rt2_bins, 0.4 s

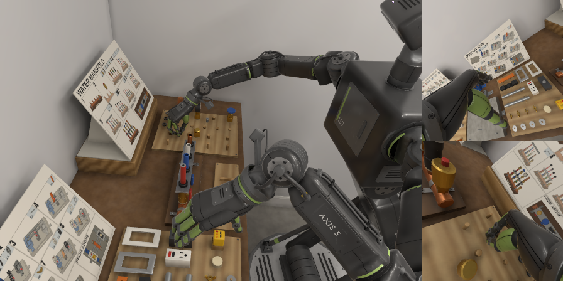R 575 -368 826, 1 -1 -100, 91 41 1, 0, tips 15 39 125, 24 50 126, 7 58 126, -10 41 61, -21 40 55. L 519 298 1113, 0 0 -100, -100 0 0, 96, tips 15 12 123, 21 -106 124, 4 -106 125, -13 -107 122, -28 -104 102. Base. Camera 584 650 1635, -11 -76 -64, -99 8 8

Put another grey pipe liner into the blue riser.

0 128 130 162 128 128 128 255 128 128 128 128 128 128 128 128 128 128 128 128 128 128 128 128 128 128 128 128 128 0 128 128 128 128 128 128 128 128 128 128 128 128 128 128 128 128 128 128
